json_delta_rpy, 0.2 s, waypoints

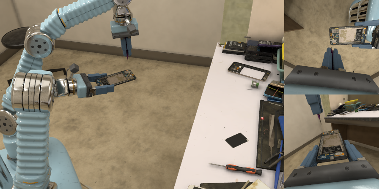R 424 94 16, 98 -4 -21, -4 -100 0, 75. L 527 119 107, 0 -1 -100, -96 27 0, 7. Camera 166 -832 695, 31 72 -62, 90 -44 -6

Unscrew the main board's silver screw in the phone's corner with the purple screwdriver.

{"right": {"position": {"x": -0.1, "y": 0.0, "z": 0.2}, "rotation": {"roll": 0.0, "pitch": -0.1, "yaw": 0.0}, "grip": 0.69}, "left": {"position": {"x": -0.2, "y": -0.6, "z": -1.4}, "rotation": {"roll": 0.2, "pitch": 0.0, "yaw": -15.5}, "grip": 0.00}}
